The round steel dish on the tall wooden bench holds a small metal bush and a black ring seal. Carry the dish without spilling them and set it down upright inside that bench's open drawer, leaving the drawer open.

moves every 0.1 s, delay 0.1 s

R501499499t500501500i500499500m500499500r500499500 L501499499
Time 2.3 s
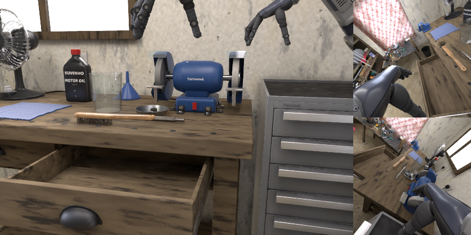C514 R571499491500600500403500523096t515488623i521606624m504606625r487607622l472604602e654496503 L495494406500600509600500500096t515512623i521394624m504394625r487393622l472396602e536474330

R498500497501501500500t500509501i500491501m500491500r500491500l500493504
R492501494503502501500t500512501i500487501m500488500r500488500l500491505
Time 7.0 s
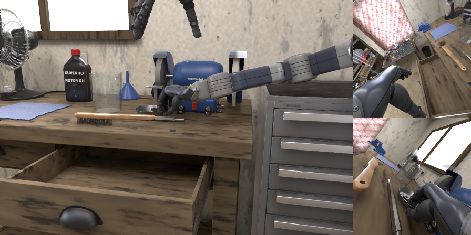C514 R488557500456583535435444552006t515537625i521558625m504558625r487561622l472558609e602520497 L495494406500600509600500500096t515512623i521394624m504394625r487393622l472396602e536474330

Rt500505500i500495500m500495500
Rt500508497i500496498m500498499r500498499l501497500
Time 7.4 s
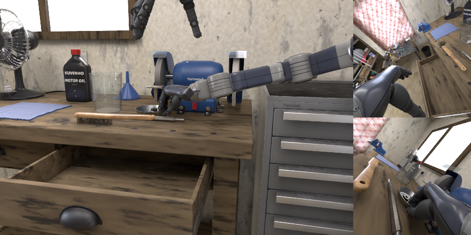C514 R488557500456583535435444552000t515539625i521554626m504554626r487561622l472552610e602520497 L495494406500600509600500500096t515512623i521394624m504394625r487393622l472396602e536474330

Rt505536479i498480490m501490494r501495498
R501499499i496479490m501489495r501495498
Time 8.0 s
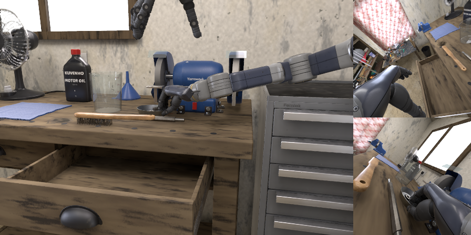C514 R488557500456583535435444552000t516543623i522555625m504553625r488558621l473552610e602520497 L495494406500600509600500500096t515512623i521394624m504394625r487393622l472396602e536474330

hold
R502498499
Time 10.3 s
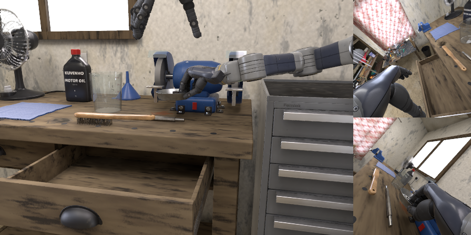C514 R506538483455579542436439547000t516543623i522555626m503553625r487558621l473552610e608515501 L495494406500600509600500500096t515512623i521394624m504394625r487393622l472396602e536474330

R501486493501500501500
R501493496
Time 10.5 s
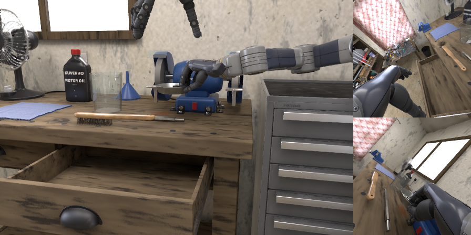C514 R506534482454578542437438547000t516543623i522555626m503553625r487558621l473552610e606513501 L495494406500600509600500500096t515512623i521394624m504394625r487393622l472396602e536474330

hold
R501498500t502532482i498475487r501497499
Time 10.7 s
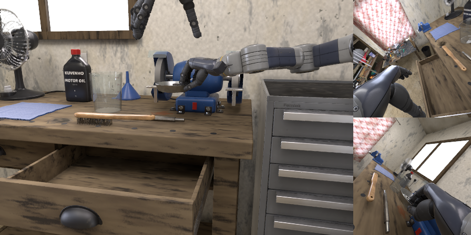C514 R506533481454578543437438546000t516543623i522555626m503553625r487558621l473552610e605512501 L495494406500600509600500500096t515512623i521394624m504394625r487393622l472396602e536474330

hold
hold
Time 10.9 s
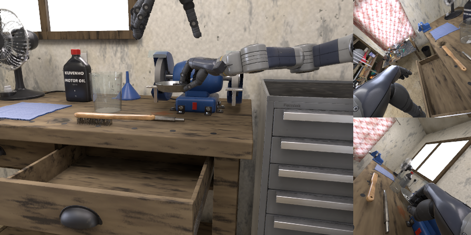C514 R506532481454578543437438546000t516543623i520555625m503553625r488557621l473552610e605512501 L495494406500600509600500500096t515512623i521394624m504394625r487393622l472396602e536474330

hold
R498499495501499500500
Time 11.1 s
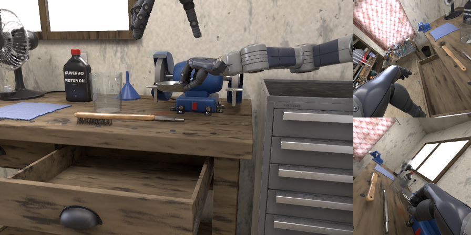C514 R506532481454578543437438546000t516543623i520555625m503553625r488557621l473552610e605512501 L495494406500600509600500500096t515512623i521394624m504394625r487393622l472396602e536474330

R494499491501498500500
R488500485500496500500
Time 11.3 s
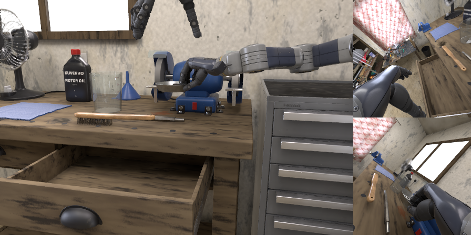C514 R505532480454578543436437545000t516543623i520555625m503553625r488557621l473552610e605512500 L495494406500600509600500500096t515512623i521394624m504394625r487393622l472396602e536474330

R482500478500495501500e482500492
R476501471500493501500e475497488
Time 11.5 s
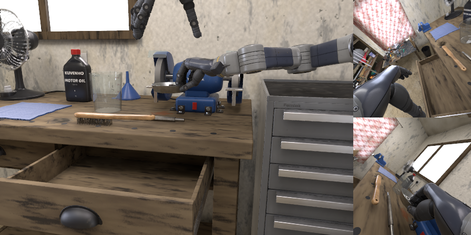C514 R502533477452578541435438543000t516543623i520555625m503553625r488557621l473552610e602513499 L495494406500600509600500500096t515512623i521394624m504394625r487393622l472396602e536474330

R471501465501491500500e472498485
R468501462501490500500t501532483e471500482
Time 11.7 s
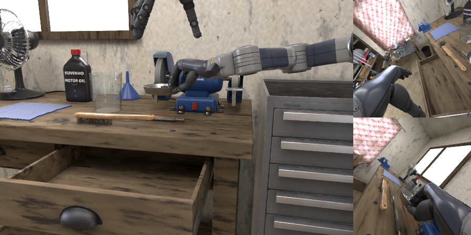C514 R496533470450578538433437539000t516543623i520555625m503553625r488557621l473552610e597512497 L495494406500600509600500500096t515512623i521394624m504394625r487393622l472396602e536474330

R467501461500490501500e471499480
R467501461500490501500e472498479
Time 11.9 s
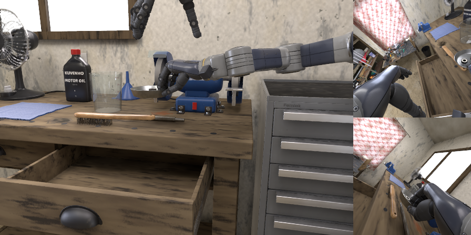C514 R488534462447578534430437534000t515543623i520555625m503553625r488557621l473552610e591512493 L494494406500600509600500500096t515512623i521394624m504394625r487393622l472396602e536474330

R467502461500490501500e474499478
R468506463500491501500
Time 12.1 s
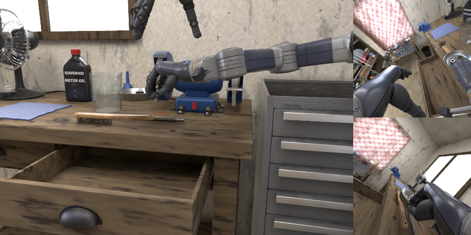C514 R480534453445578530428437529000t515543623i520555625m503553625r488557621l473552610e584511488 L495494406500600509600500500096t515512623i521394624m504394625r487393622l472396602e536474330

R469513467500492501500
R471522471500493501500
